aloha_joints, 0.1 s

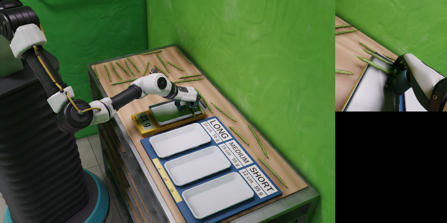R joints -7 45 96 14 -45 44, 460 -513 53, 22 -7 -97, 88 -42 22, 10, tips 18 29 107, 18 64 108, 7 44 70, -10 40 61, -22 40 55. Torso joints 428. Base. Camera -376 -1231 966, 54 54 -65, 71 -70 0
[-0.122, 0.787, 1.684, 0.240, -0.792, 0.771, 0.11, 0.018, 0.029, 0.107, 0.018, 0.064, 0.108, 0.007, 0.044, 0.070, -0.010, 0.040, 0.061, -0.022, 0.040, 0.055, 0.428, 0.000, 0.000, 0.000]

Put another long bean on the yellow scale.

[-0.110, 0.785, 1.687, 0.250, -0.806, 0.748, 0.09, 0.018, 0.030, 0.107, 0.018, 0.065, 0.108, 0.007, 0.044, 0.073, -0.010, 0.039, 0.064, -0.022, 0.040, 0.057, 0.428, 0.000, 0.000, 0.000]
